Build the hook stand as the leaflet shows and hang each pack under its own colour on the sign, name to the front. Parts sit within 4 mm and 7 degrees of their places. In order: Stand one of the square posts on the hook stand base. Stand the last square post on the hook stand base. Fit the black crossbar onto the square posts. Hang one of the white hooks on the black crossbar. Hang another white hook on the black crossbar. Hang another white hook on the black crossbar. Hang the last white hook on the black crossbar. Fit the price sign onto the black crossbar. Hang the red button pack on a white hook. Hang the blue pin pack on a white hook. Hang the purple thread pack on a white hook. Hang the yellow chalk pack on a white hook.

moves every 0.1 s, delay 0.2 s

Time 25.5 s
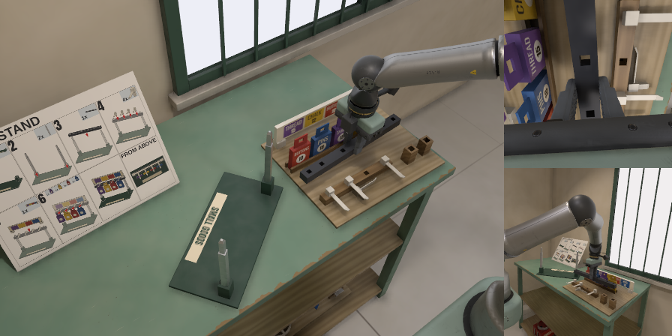C550 R562726456499600501562501421025e640637420

R464472470499491500500
R463473470500491500500
R463474470500491500500
R463475470500491500500
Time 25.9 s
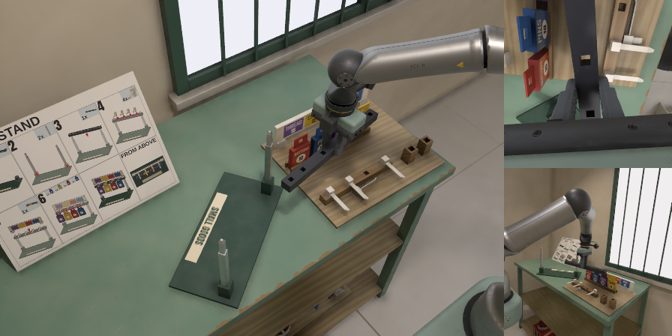C550 R546713443500600500572500430025e631630417

R463475470500491500500
R463475469500491500500
R463475469500491500500e471497496
R463475470500491500500
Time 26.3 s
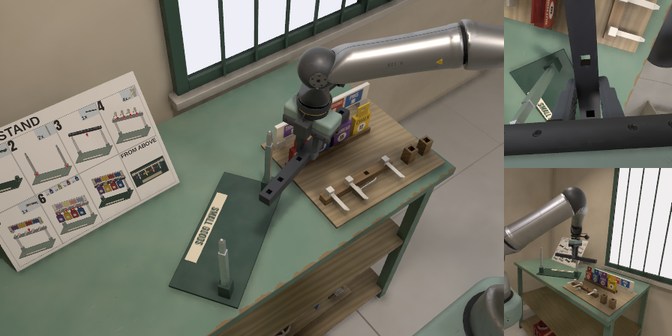C550 R529702429500600500581500441025e619626415

R463476470500491500500
R463477469500490500500
R464480470500490500500
R466485472500491500500
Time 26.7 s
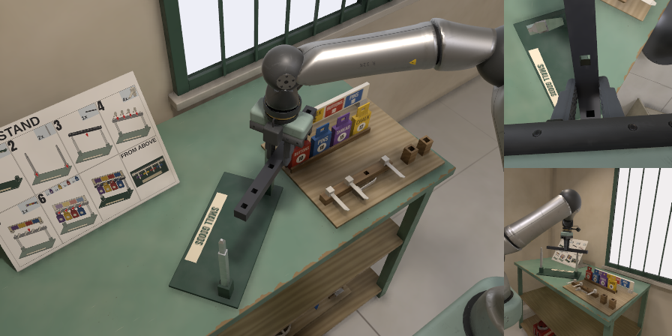C550 R513691415500600500588500453025e605625412

R475496479500492500500
R486504488500494500500
R494504496499497501500
hold
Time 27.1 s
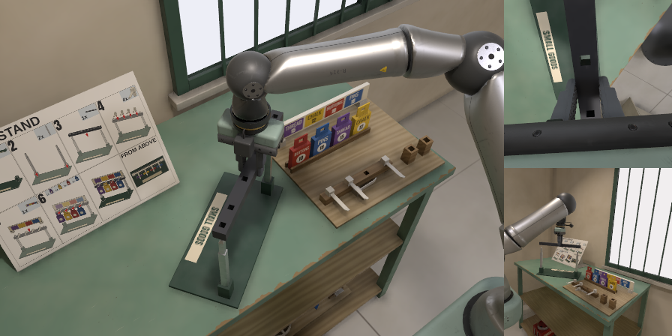C550 R500687405501600500594500466025e591625409

hold
hold
R500505500
R500510500
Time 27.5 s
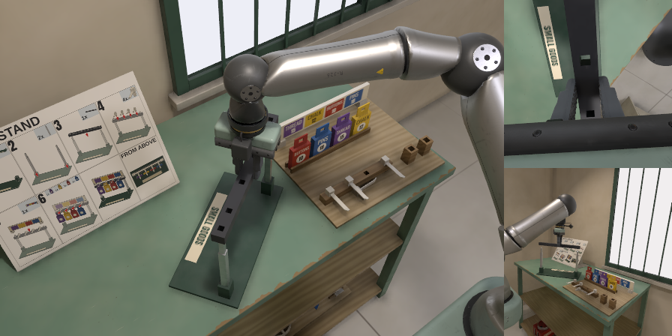C550 R499688404500600500594500467025e589626409

R500510501
R500508501
R500507500
R500508499
